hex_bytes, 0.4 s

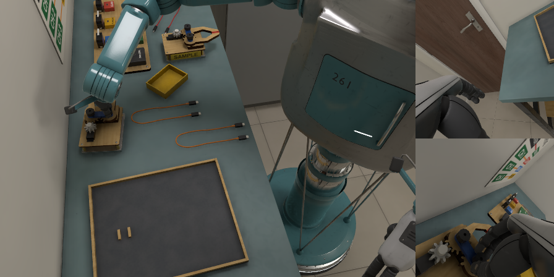R -274 731 622, -1 100 0, -36 0 93, 13, tips 16 33 124, 24 60 125, 6 62 125. L 316 664 195, 0 100 0, 62 0 79, 96, tips 15 12 123, 21 -106 124, 4 -106 125. Base. Camera 814, 0 81 58, 100 0 0

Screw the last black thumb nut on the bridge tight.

7FE7FF7D7813803781CF97B06C986B82589982A8028AB843800800800800800800000800800800800800800800800800800800800
